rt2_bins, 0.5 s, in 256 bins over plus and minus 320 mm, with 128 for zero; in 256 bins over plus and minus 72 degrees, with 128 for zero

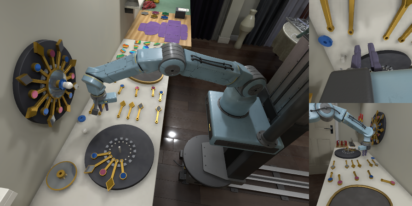R 734 147 863, 0 1 -100, -92 -38 0, 17. Base. Camera 435 662 1514, 5 -68 -73, -99 -14 6

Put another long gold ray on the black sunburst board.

0 141 111 118 128 129 94 196 128 128 128
